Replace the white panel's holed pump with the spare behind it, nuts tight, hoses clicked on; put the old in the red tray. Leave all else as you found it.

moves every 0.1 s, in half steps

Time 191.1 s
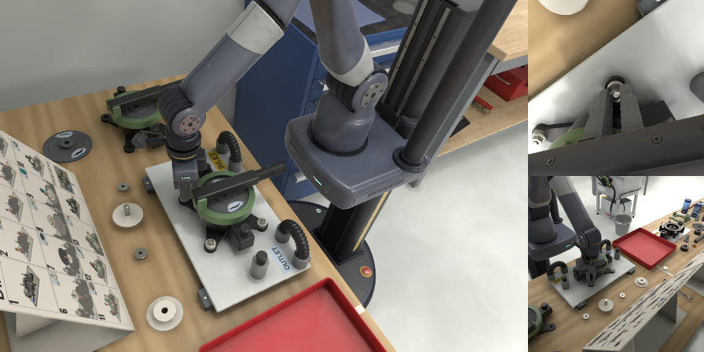C547 R479680394500600500475500597012e527557423

R501498502
hold
hold
hold
R501486502500502500500
R501476502500508500500
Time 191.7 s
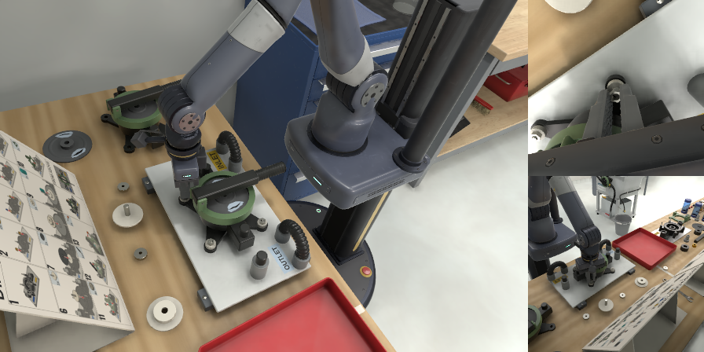C547 R479678394500600500476500597012e528556423

R500480503500530500500
R495490504500556500500
R494496505500578500500
R495498507500590500500
R497500505500596500500
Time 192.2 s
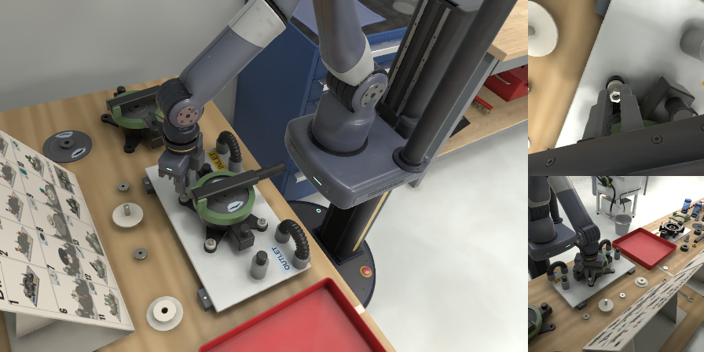C547 R478676395500600500530500595012e529555425

R497500505502598499500
R495498507502598499500
R495498507500598500500
R495500507500596500500
R495500507500598500500
